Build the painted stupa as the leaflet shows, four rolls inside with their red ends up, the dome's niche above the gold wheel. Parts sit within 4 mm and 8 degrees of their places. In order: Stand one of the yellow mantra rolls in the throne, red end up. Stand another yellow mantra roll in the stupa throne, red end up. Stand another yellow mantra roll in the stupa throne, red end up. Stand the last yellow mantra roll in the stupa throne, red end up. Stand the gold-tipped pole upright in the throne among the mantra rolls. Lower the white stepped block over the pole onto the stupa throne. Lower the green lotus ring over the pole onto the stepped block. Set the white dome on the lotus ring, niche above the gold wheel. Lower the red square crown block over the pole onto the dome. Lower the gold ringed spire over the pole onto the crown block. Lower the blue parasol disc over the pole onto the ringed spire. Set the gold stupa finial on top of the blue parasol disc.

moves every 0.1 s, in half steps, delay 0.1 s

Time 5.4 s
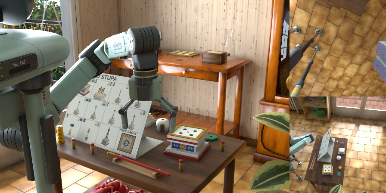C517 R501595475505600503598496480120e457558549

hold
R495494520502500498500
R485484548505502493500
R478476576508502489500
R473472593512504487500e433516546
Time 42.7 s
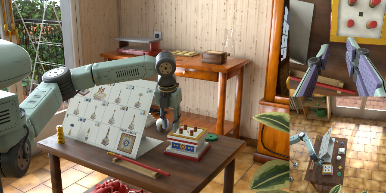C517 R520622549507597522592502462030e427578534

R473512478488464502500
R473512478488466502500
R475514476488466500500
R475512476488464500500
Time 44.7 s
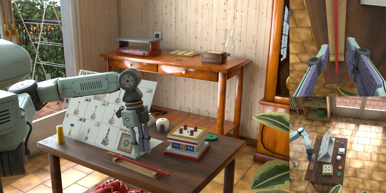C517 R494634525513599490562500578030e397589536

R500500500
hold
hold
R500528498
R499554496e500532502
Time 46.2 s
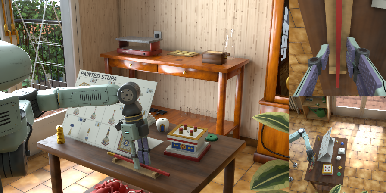C517 R494646525514598489561500579030e395595537

hold
hold
hold
hold
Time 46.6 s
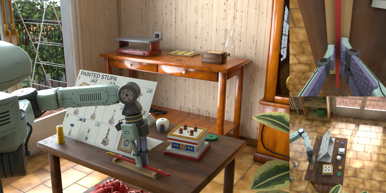C517 R494646525514598489561500579008e395595537

hold
R498494500
R496466501
R489434507502504502500
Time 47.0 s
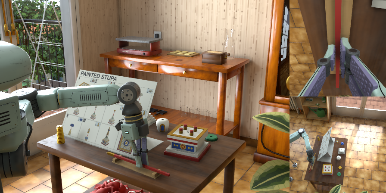C517 R494645525514598489561500579007e395595537

R470420516505516507500
R448416527509526511500
R435422534510530513500
R430426537513532512500e462432479
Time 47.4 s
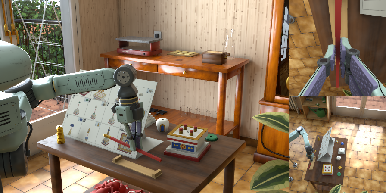C517 R487629528509599492570499572007e393586535

R430428537515534512500e459430474
R426424539517536512500e459446474
R428426539517534510500
R428426539517534510500e454452466
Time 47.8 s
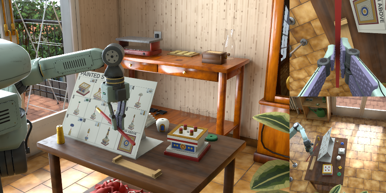C517 R471613536500600502585499552007e384573530

R428424539517534508500e449444457
R430424537517534506500e451460461
R428424539517534506500
R430428539518534504500
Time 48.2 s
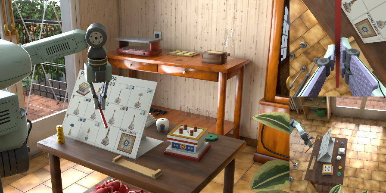C517 R456596544496599515596499528007e373563522

R430426539518534504500
R430426539518534502500e446476450
R430426539520534501500e444478448
R431426535520534501500
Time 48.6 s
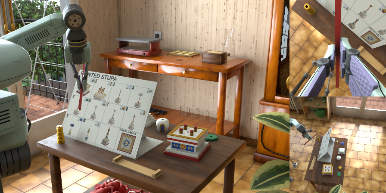C517 R440580552500596528600499503007e362560513

R430424539518534498500
R430426539517534496500e460506466
R432428537519534496500e461498460
R435428536519532496500e468502467
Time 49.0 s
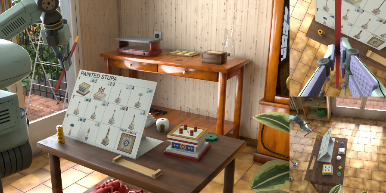C517 R425563560510591540597499477007e352561505

R443436533515528494500
R454450526513522496500
R476474515508512499500
hold
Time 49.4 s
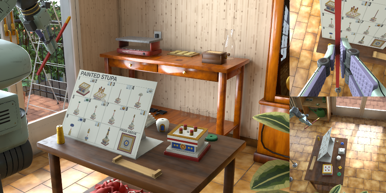C517 R412549567523585547590500456007e347562501

R500500500500500500500
hold
hold
Re506510513
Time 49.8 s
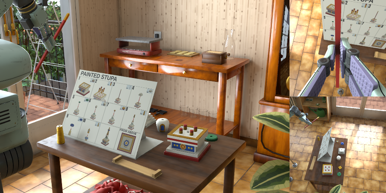C517 R411548567524585547589500455007e347562501

R502500500e509518521
Re506512515
hold
hold
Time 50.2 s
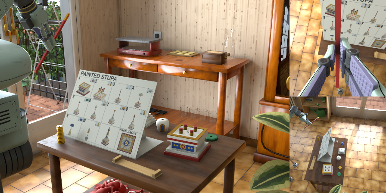C517 R411548567524585547589500455007e348564503

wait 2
R500500500
B500502498
B500504497
B500506495
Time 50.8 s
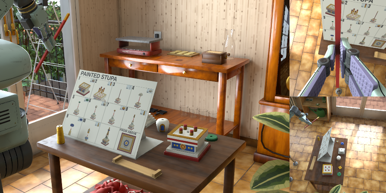C517 R412548567524585547589500455007e348564504

B499508494
B499509492
B499511491
B499513490
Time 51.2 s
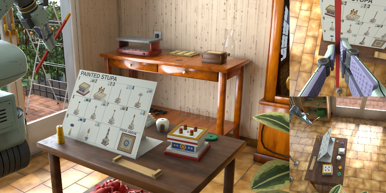C517 R412548568525585547588500453007e347564506

B498514489
B498515487
B498517485
B499519484
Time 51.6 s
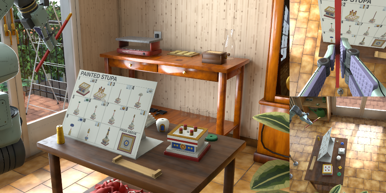C517 R412548570526585546587500450007e346564510

B498521483
B498522482
B498524481
B498525480
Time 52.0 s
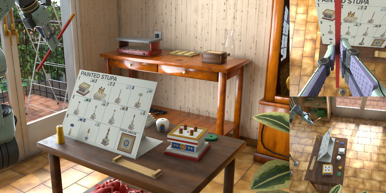C517 R413548573529585545584500446007e344564516

B497526478
B497528476
B497530476
B497531475
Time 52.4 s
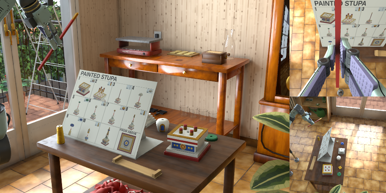C517 R415548576531585543580500440007e341564524

B497532474
B498533472
B498534472
B497536471
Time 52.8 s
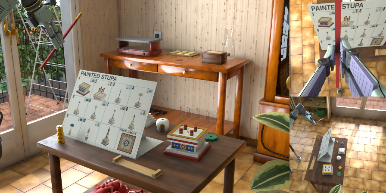C517 R416548580535585540575500434007e339564534

B496537470
B497537469
B497538468
B497540467
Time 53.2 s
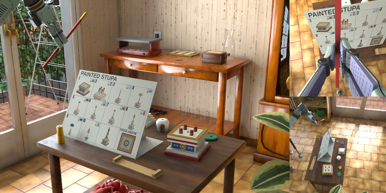C517 R419548584538585537569500428007e338564545

B497541467
B497542466
B496543464
B496543464
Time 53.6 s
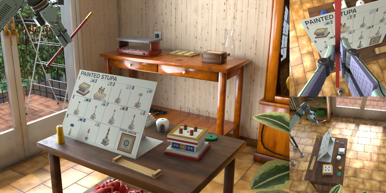C517 R422548588542585533561500421007e338564558

B496544464
B497544464
B497545463
B497545463
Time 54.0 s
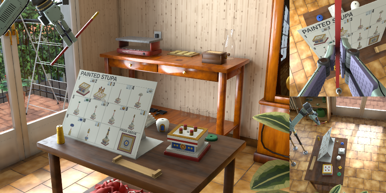C517 R426548592545585528552500415007e339564571

B496546462
B496547461
B496546462
B497546462
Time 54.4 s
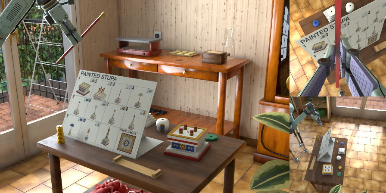C517 R430548596548585522542500409007e341564585

B497546462
B497546462
B496546462
B496546462
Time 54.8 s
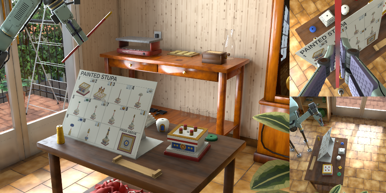C517 R436548599550585517531500405007e346564599

B496547462
B497546462
B497546462
B496546462
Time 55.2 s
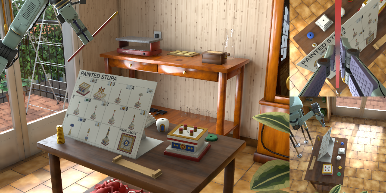C517 R441548602552585511520500402007e352564612

B496546462
B496546462
B497544464
B497543464
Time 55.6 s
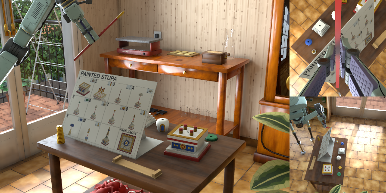C517 R447548604553585504508500400007e360564625

B497543464
B496544464
B496543465
B497541466
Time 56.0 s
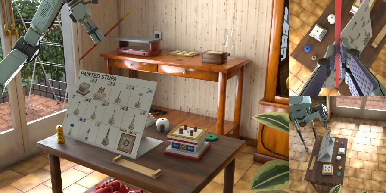C517 R453548605553585499497500400007e368564635

B497541466
B497540467
B496539468
B497537470
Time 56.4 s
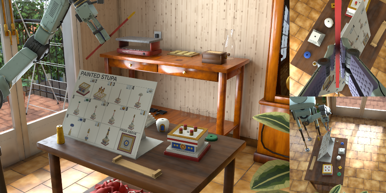C517 R458548606552585493487500401007e377564645

B497536470
B497536471
B497536471
B497534472
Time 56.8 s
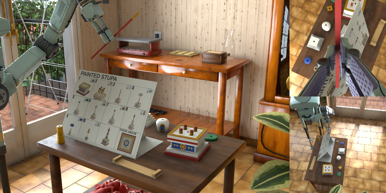C517 R463548606552585488478500403007e386564652

B497532473
B497530475
B497530475
B498528477
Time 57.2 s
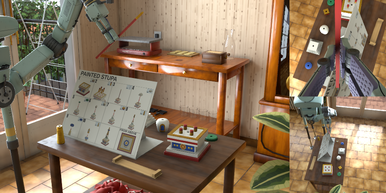C517 R467548606551585484470500405007e394564658

B498527477
B498525479
B497525480
B497522482
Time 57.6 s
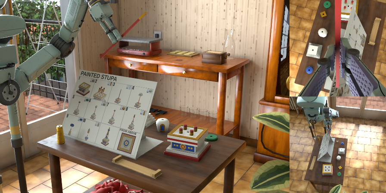C517 R470548605549585481463500407007e401564662

B498521482
B499519484
B499518486
B498516487
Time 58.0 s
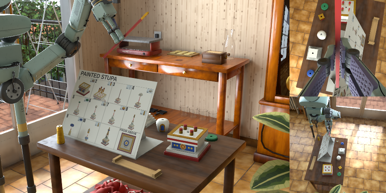C517 R473548605548585478458500409007e407564665

B498514488
B498512490
B499511491
B499510492
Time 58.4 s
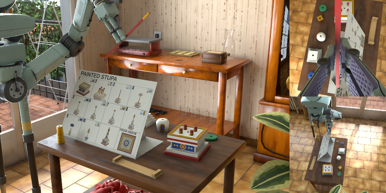C517 R475548604547585476455500411007e411564667

B499508494
B499506495
B500504496
B500503498
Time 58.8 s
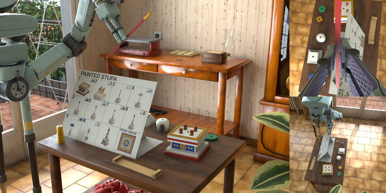C517 R476548604547585475453500412007e413564669

hold
B500501499
B499502499
B499503498
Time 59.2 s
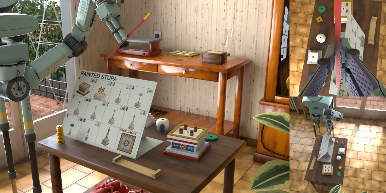C517 R476548604547585475453500412007e414564669

B499505497
B498506496
B497508495
B497509494
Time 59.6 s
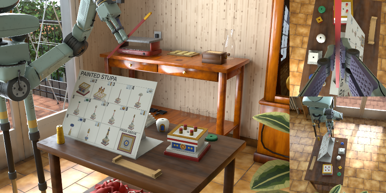C517 R477548604546585475452500412007e415564670

B497510493
B497512492
B496514491
B496515491
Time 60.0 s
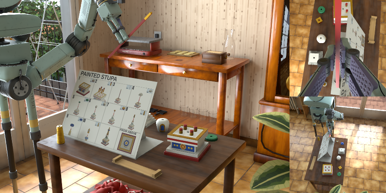C517 R477548605546585474450500413007e417564672

B495516490
B495517489
B494518488
B494520488
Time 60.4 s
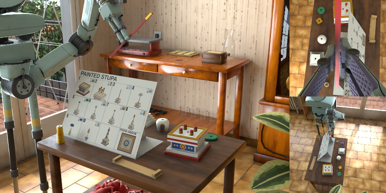C517 R479548607545585472448500415007e421564676

B494521487
B494522486
B493523485
B493525484
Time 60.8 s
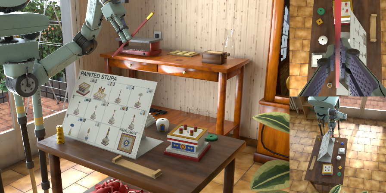C517 R481548609544585471444500417007e425564680

B493526483
B492527483
B492528482
B492529482
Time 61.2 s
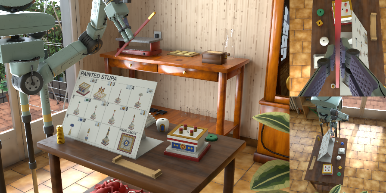C517 R483549612542585468440500420007e431564685

B491531481
B491532479
B491533478
B490533479
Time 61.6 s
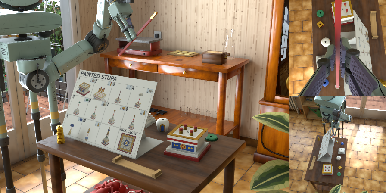C517 R486548615541585466435500424007e439564691

B490534479
B490535478
B490537476
B489538476
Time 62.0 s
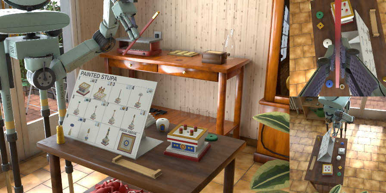C517 R489548617538585463431500428007e447564697

B489538476
B489539475
B489539475
B489541474
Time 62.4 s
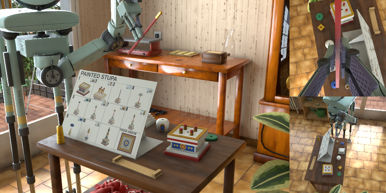C517 R494548621535585461425500433007e457564703

B489541474
B488542473
B488542473
B488543473
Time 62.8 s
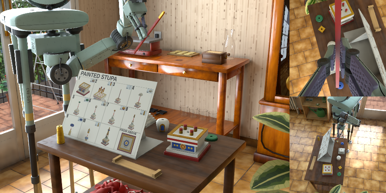C517 R498548623532585458420500440007e469564708

B488543473
B488544472
B488545471
B487545471
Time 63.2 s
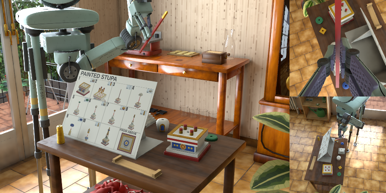C517 R503548626528585455415500447007e481564713

B487545471
B487546471
B488546471
B487547470
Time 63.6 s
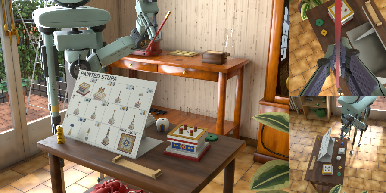C517 R509548628524585453411500454007e495564717

B487547471
B487546471
B487546470
B487547470
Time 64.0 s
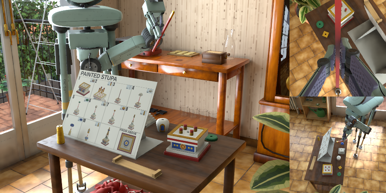C517 R515548630520585451407500463007e509564719

B487547470
B487548470
B487547470
B487547470
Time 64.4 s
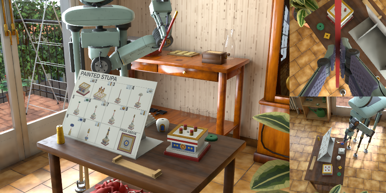C517 R521548631515585449404500471007e523564721

B487547470
B487548470
B487547470
B487547470
